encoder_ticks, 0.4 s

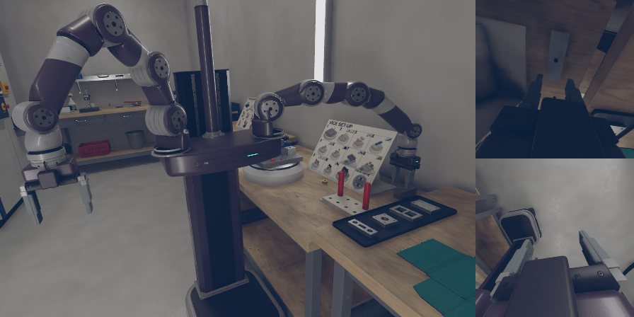R joints 54 13 26 103 0 38 -54, 269 -478 255, 0 0 -100, 0 -100 0, 94. L joints 68 74 8 48 0 50 21, 267 687 68, 0 -2 -100, 100 -2 0, 47. Torso joints 730. Base. Camera 945 -301 537, -89 35 -30, 39 92 -6
2666,2200,2340,3218,2049,2484,1429,94,2817,2893,2142,2595,2054,2622,2290,47,730,0,0,2048

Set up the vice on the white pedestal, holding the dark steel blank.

2666,2199,2340,3218,2048,2483,1430,94,2820,2910,2138,2579,2052,2614,2303,47,730,0,0,2048
